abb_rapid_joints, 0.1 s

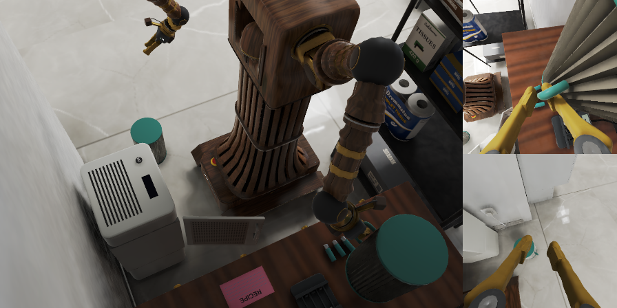R joints 78 22 -14 101 -18 70 34, 346 -453 666, 66 -15 -73, -44 -87 -21, 29. L joints 168 31 -51 110 130 60 -19, 143 622 1047, -53 19 -83, 1 98 22, 10. Torso joints 414. Camera 601 771 2050, -23 -41 -88, -90 43 4
T_ROB_R: MoveAbsJ [78.4,21.7,-14.2,101.4,-18.1,69.8,33.8], vmax, fine, tool0;
T_ROB_R: g_MoveTo 28.9;
T_ROB_L: MoveAbsJ [168.0,31.1,-51.3,109.6,130.0,59.6,-18.7], vmax, fine, tool0;
T_ROB_L: g_MoveTo 9.7;
Set_torso [414.4];

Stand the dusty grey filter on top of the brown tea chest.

T_ROB_R: MoveAbsJ [78.2,21.7,-14.1,101.2,-18.2,69.7,33.9], vmax, fine, tool0;
T_ROB_L: MoveAbsJ [165.1,30.4,-60.8,111.0,135.4,52.9,-20.7], vmax, fine, tool0;
T_ROB_L: g_MoveTo 0.0;
Set_torso [415.2];
